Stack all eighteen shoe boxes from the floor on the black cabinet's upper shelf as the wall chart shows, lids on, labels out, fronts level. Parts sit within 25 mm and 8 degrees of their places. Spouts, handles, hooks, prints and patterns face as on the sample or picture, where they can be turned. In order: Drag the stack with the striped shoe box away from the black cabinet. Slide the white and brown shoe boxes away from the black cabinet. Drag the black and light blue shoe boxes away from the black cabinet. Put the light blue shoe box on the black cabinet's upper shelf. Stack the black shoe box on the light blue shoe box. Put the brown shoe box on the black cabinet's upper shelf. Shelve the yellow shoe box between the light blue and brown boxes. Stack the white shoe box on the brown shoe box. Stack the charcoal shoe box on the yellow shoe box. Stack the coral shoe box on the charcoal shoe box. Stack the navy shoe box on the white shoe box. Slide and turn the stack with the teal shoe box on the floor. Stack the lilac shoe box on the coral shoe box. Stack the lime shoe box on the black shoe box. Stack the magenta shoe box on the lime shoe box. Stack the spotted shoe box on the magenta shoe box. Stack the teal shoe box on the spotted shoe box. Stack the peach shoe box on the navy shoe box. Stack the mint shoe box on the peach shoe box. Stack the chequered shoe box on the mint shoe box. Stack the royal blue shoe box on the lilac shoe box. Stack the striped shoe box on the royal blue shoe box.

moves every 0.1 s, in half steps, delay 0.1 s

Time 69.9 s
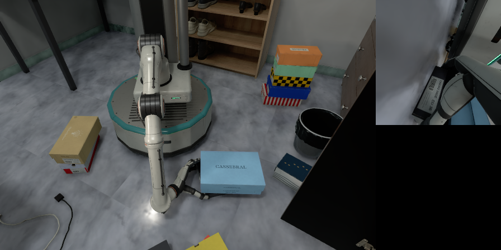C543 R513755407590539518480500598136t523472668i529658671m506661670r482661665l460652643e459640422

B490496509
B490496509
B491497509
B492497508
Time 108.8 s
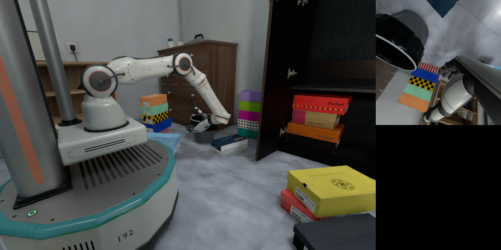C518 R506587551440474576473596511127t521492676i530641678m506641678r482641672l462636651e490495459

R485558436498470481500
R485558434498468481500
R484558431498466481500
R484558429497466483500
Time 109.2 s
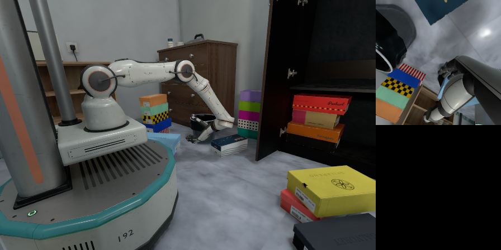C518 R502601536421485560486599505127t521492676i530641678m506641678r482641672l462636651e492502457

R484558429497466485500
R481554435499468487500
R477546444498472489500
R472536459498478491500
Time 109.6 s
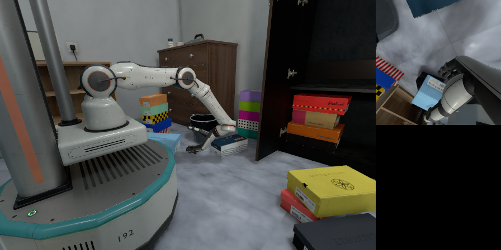C518 R498614519408496538496600502127t521492676i530641678m506641678r482641672l462636651e493510456

R468526477499486496500
R469514492498492498500
R476506499
R485500503
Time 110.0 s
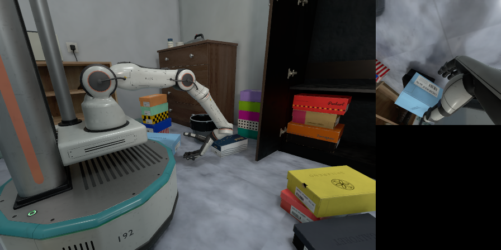C518 R491621512404499527499600500127t521492676i530641678m506641678r482641672l462636651e492511457

hold
hold
hold
R495500503
R489500506
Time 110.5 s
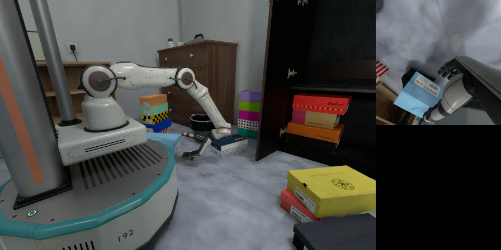C518 R489621513404500526500600500127t521492676i530641678m506641678r482641672l462636651e491509458

R480502508
R473502511
R469502512500498500500
R465500511
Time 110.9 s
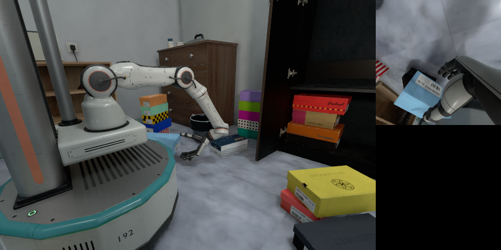C518 R485622515404500526500600500127t521492676i530641678m506641678r482641672l462636651e490508460

R463500511
R461498510
R461498510
R463498509
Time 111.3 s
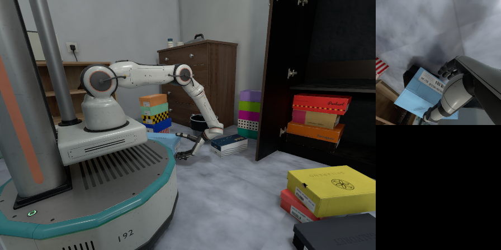C518 R477622517403500525500600500127t521492676i530641678m506641678r482641672l462636651e488505463

R466498507
R468498508
R472498508
R474498505
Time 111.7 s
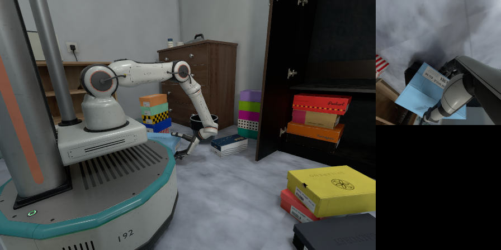C518 R470622519403500526500600500127t521492676i530641678m506641678r482641672l462636651e486501466

R481498504
R483498505
R487498503
R491498502l498506498
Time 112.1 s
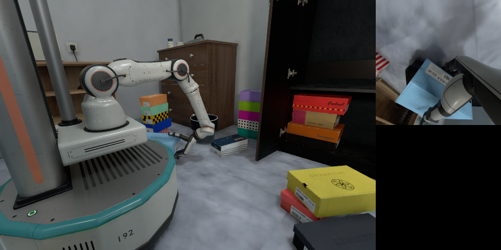C518 R465622520403500525500600500127t521492676i530641678m506641678r482641672l462636651e485499468

Rl498506497
Rl499504498
hold
Rl500499501
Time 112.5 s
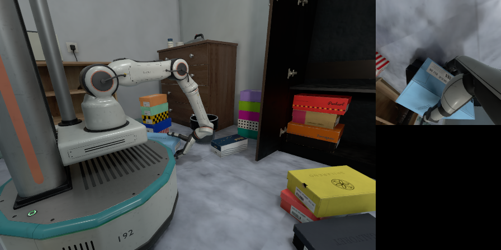C518 R464622521403500526500600500127t521492676i530641678m506641678r482641672l460642648e484499468

Rt500503500i500497500m500497500r500496500l500504498
Rt500506500i500494500m500495500r500494500l500501499
Rm500495500r500494500l500497502
Rt500505500i500495500m500495500r500494500l500501500
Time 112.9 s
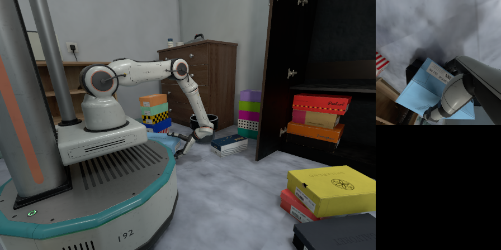C518 R464622520403500526500600500118t521497677i530636678m506637678r482637672l460643648e484499468

Rt500505500i500495500m500495500r500494500l500503499
Rt500505500i500495500m500495500r500494500l500502499
Rt500505500i500495500m500495500r500494500l500496502
Rt500505500i500495500m500495500r500494500l500498501
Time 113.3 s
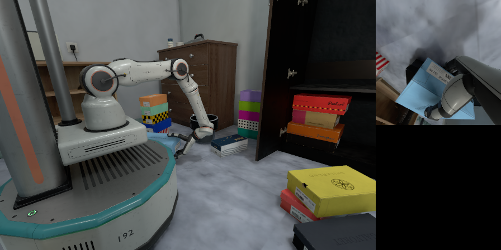C518 R464622520403500526500600500106t521503677i529630678m506631678r483629672l460644647e484499468

Rt500505500i500494500m500495500r500494500l500498501
Rt500505500i500495500m500495500r500495500l500499500
Rt500504500i500495500m500495500r500495500l500503499
Rt500504500i500495500m500495500r500495500
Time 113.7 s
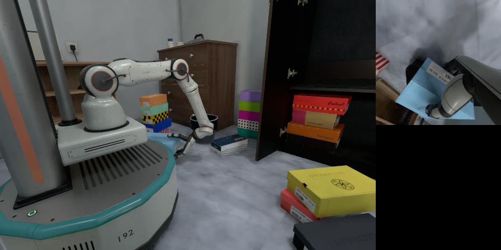C518 R464622520403500526500600500093t521509677i529623678m506625678r483622672l461641649e484499468

Rt500504500i501500500m500495500r500500501l500504498
R500498500t500504500m500495500r500501500
Rt500506500i500496500m500499500r500499500l500499501
Rt501521499i499487500m500494499r500497500l500494503
Rt502536496i499479499m500489499r500495500l500490505
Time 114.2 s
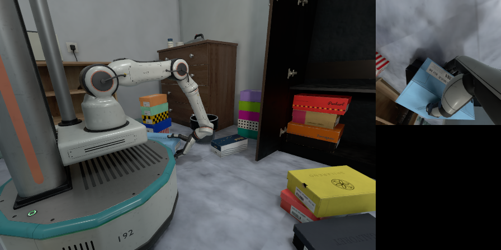C518 R464622520403500525500600500088t521512677i530622678m506621678r482622673l460645647e484499468

Rt503541494i499477498m500487498r500494500l500488506
Rt503542493i500476498m500486498l500486505
Rl501484503
Rr500494499l500498501
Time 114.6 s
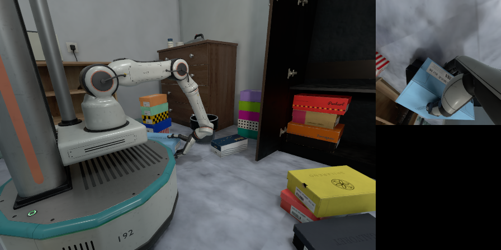C518 R464622520403500525500600500084t522514677i530619678m506620678r482620673l460631653e484499468

Rt500544492l500501500
hold
hold
R500494500
R500486500
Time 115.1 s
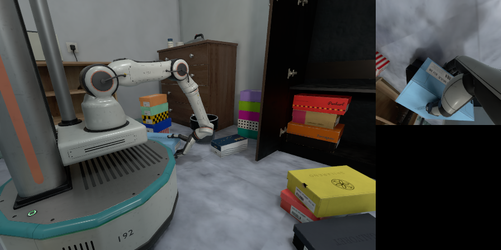C518 R464622520403499525500600500084t523513677i530619678m506619678r482619672l461629654e484499468

R500476500t500543492
R500466500
R500454500
R502444498
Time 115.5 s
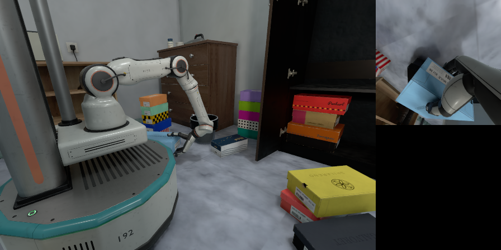C518 R464618521403501526501600500084t523514677i530620678m506620678r482619672l461629654e484495468

R513440495502504502500
R527440487502510502500t499543492r501494500
R545448479502518502500
R563454472502522502500
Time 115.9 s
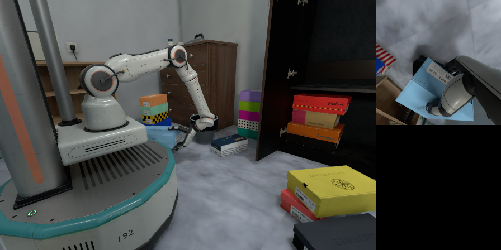C518 R467606519405501530501600500084t523514677i530620678m506620678r482619672l461629654e483483464

R575458462501528504500
R581460453501532504500t498542492l500499500
R584462448502532502500
R583464446502532502500
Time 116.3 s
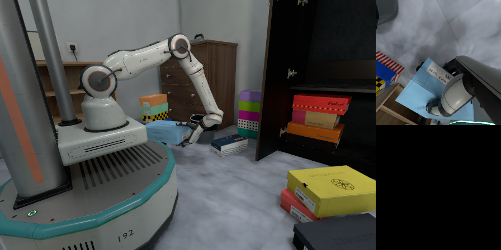C518 R483597513413501549501600500084t522514677i530620678m506620678r483619673l461629654e488475452

R579464443500532502500
R576464438500532502500
R575462436502532502500
R569464435502530502500
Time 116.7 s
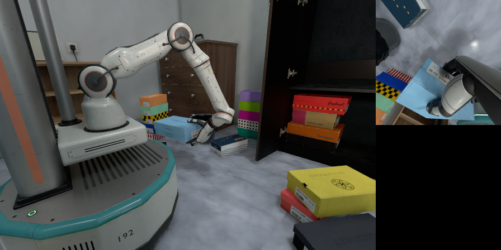C518 R502590501428502569501600499084t521514677i530619678m506620678r483620673l461629654e491468437

R568464428502530502500
R562466427502530502500
R559466424502530500500
R557464422502530500500
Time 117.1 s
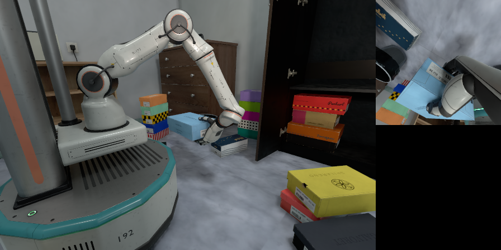C518 R518583486446501584501600499084t521514677i530619678m506620678r483620673l461629654e491462423

R554464419504530501500
R550466416504530501500
R546466414502530502500
R545466413502530502500
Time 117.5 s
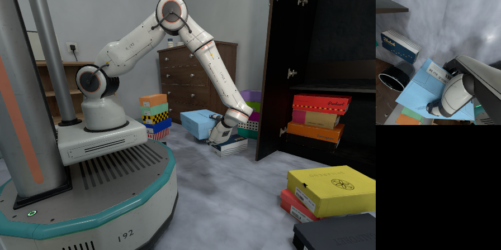C518 R531575469467501595501600499084t521514677i530619678m506620678r483620673l461629654e487457410

R541466412502530500500
R535466411502528500500
R529466410502528500500
R527468410502528500500
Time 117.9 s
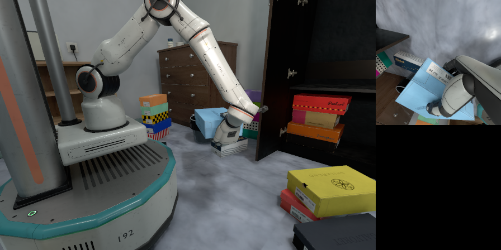C518 R541568450490502599500600499084t521514677i530619678m506620678r483620673l461629654e482451399

R522470415502526500500
R516472424504522501500
R510478441504518499500
R507484458502512498500
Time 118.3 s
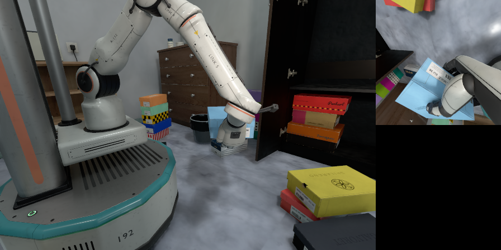C518 R547562431510501599500600499084t521514677i530619678m506620678r483620673l461629654e476447391

R504490480502506500500
hold
R500498502
hold
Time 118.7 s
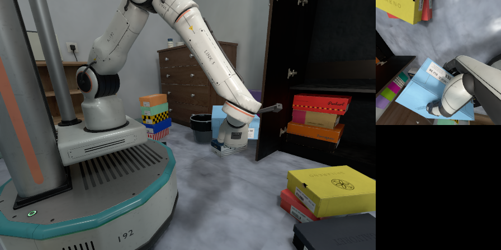C518 R549561425516501599499600499084t521514677i530619678m506620678r483620673l461629654e474446388

hold
Rr500494500l499501500 B506497498
R498498502504500499500 B517490493
R500498500 B529483488
B538477485
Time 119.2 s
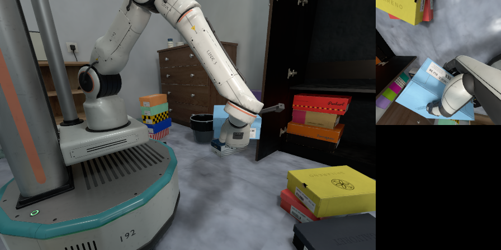C518 R552560424517500599500600500084t521514677i530619678m506620678r482620673l460631654e477446388

B546473482
B551470480
B553468479
Rl501500500 B553468479
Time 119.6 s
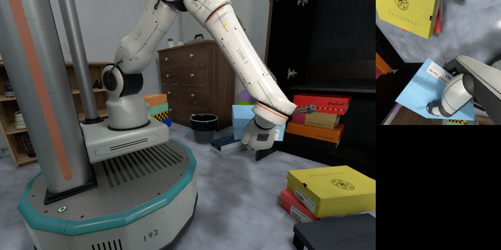C518 R575560418522500598500600500084t521514677i530619678m506620678r482620673l460631654e498447386

B549471481
B543475483
Rl500505498 B534480486
B524486490
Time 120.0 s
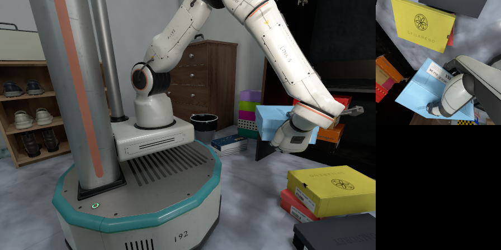C518 R601561410528500596500600500084t521514677i530619678m506620678r482620673l460632653e522447383

B512493495
Rt499542492r500495500l500498501
hold
hold
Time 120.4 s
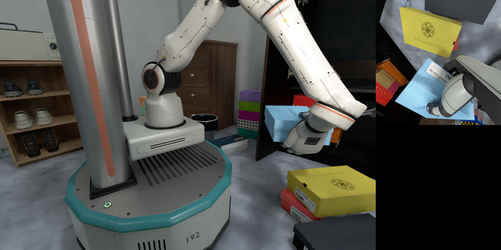C518 R608560407529500596500600500084t520514677i530620678m506620678r482620673l460636651e529447381

hold
R509488513502502500500
R520476525502506500500
R533462540502510498500
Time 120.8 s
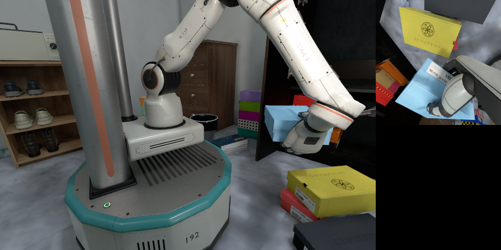C518 R609560408530500595500600500084t520514677i530620678m506620678r482621673l460635652e529446382

R541452551502514498500
R546444561502516500500
R548438567502518500500t501542493
R547432571502518500500
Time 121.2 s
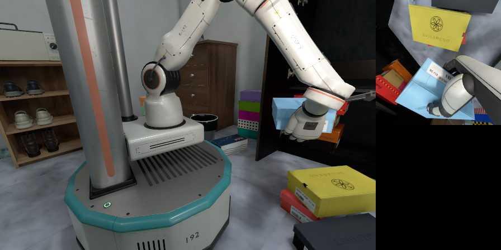C518 R618551419539500592500600500084t520514677i530620678m506620678r482621673l460635652e526440391

R544430569502520500500
R542428569502520498500
R537426573502520498500
R531426572502520500500
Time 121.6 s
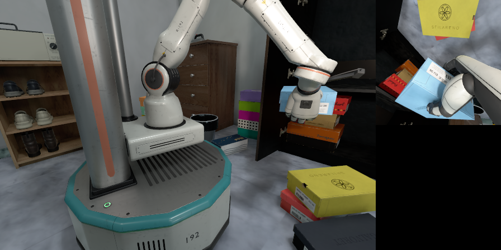C518 R629536434552500585500600500084t520514677i530619678m506620678r482620673l460634652e519432402

R527422572502522500500
R520426565502522500500
R514430557502518498500
R509442545502514498500
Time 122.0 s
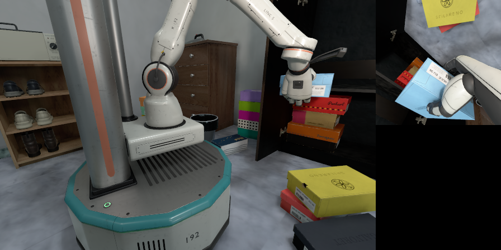C518 R636521448566501575499600500084t520514677i530620678m506620678r482620673l460634652e508425412

R504458530502510498500t502542493l499499500
R499476516
Rl499502499
R500498500502500498500l501490503
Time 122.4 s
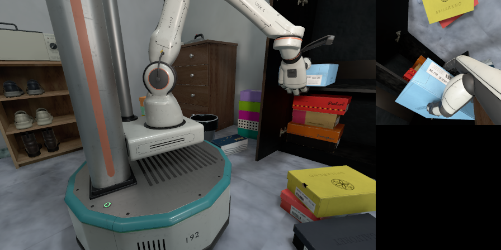C518 R638512455572501570499600500084t520514677i530620678m506620678r482620673l460633653e501423415

hold
R498496500
R498496500r500494499l500498500
R504496506
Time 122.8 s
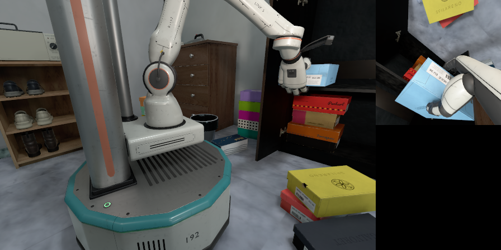C518 R638512455572501569499600500084t521514677i530620678m506620678r482620673l460625655e501423415

R509498513
R515498521
R520498527l500498500
R530500536
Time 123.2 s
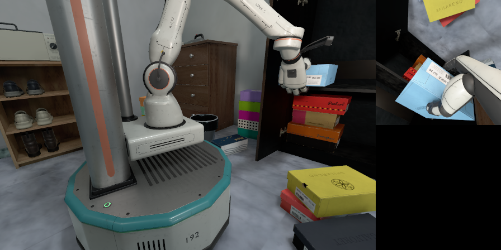C518 R640512458572501570499600500084t521514677i530620678m506620678r482620673l461625654e503423416

R537502543
R545502543r501494500l499499500
R547502543
R549504545
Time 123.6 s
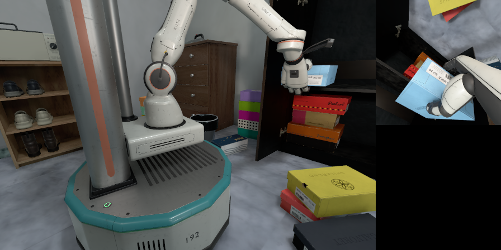C518 R648513467572501570499600500084t521514677i530620678m506620678r482620673l461623654e510426418

R549502545l500498500
R551502545
R551502543
R551504545
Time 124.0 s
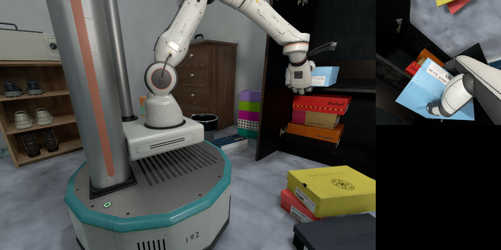C518 R659515477572501570499600500084t521514677i530620678m506620678r483620673l460621654e520432422

R551504545i500476497l499498501
R551502545
R549502543
R545502543l500501500
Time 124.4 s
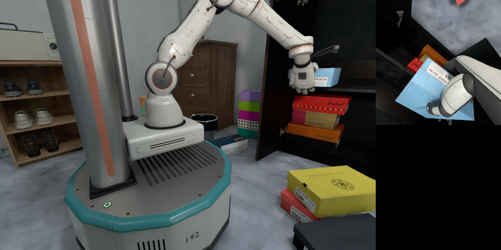C518 R671517487572501570499600500084t521514677i530619678m506620678r483620673l459621655e529439427

R539502545
R533498546
R525498546
R519498543
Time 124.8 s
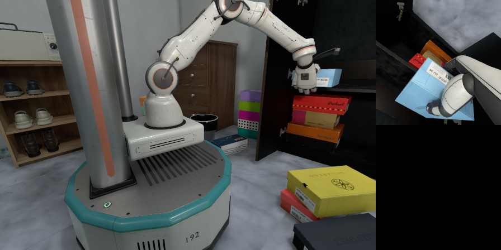C518 R679518497572501570499600500084t521514677i530619678m506620678r483620673l459622655e537447432

R518500537
R516500533
R514502527
R511502517
